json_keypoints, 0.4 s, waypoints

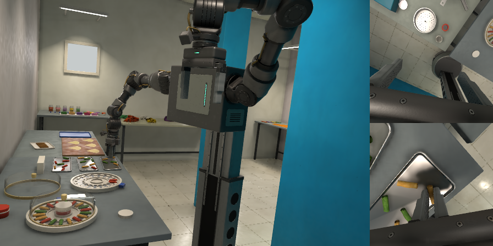R 145 -684 26, 0 0 -100, -80 -60 0, 11. L 489 403 486, 0 0 -100, 0 -100 0, 110. Base. Camera 1010 930 509, -67 -74 -13, -75 66 9
{"right": {"points": [144.3, -684.0, 146.0, 156.8, -674.5, 26.0, 132.3, -693.0, 26.0]}, "left": {"points": [488.9, 402.9, 606.0, 488.7, 337.9, 485.9, 488.8, 467.9, 486.0]}, "base": [0.0, 0.0, 0.000]}

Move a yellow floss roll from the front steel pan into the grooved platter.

{"right": {"points": [166.6, -639.4, 179.0, 177.9, -628.6, 59.0, 156.0, -649.8, 58.9]}, "left": {"points": [488.3, 403.8, 605.9, 488.2, 338.8, 485.9, 488.3, 468.8, 485.9]}, "base": [0.0, 0.0, 0.001]}
